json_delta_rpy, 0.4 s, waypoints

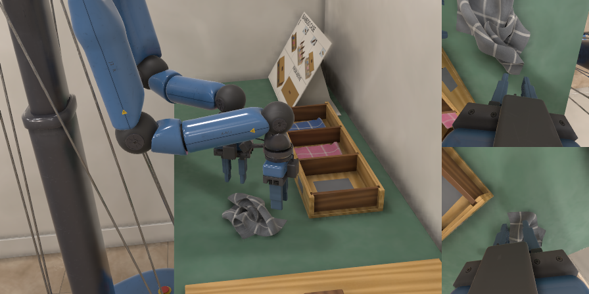R 445 -230 74, 0 0 -100, -44 -90 0, 31. L 349 -103 74, 0 0 -100, -94 33 0, 31. Base. Camera 277 -1322 825, 3 88 -47, 100 -7 -7

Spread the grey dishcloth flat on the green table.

{"right": {"position": {"x": 0.7, "y": 2.4, "z": -50.9}}, "left": {"position": {"x": 0.6, "y": 2.4, "z": -52.3}}, "base": {"forward": 0.0, "left": -0.1, "turn_left": 0.0}}
